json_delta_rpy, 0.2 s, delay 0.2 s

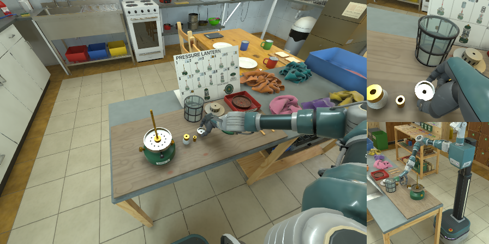R 528 -275 47, 11 40 -91, 97 -26 0, 21, tips 15 21 124, 14 71 125, 6 44 66, -10 41 59, -21 41 53. Base. Head -20 48. Camera 128 -32 622, 63 -23 -74, -34 -94 0

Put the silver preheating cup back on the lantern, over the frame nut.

{"arm": {"position": {"x": -5.4, "y": 30.0, "z": 42.9}, "rotation": {"roll": 0.0, "pitch": -0.1, "yaw": 1.8}, "grip": 0.07, "thumb": {"thumb_x": 0.0, "thumb_y": 2.3, "thumb_z": -0.4}, "index": {"index_x": 0.5, "index_y": -2.1, "index_z": -0.4}, "middle": {"middle_x": 0.0, "middle_y": 1.0, "middle_z": -0.4}, "ring": {"ring_x": 0.0, "ring_y": 0.4, "ring_z": -1.0}, "little": {"little_x": -0.2, "little_y": 0.6, "little_z": -1.0}}}
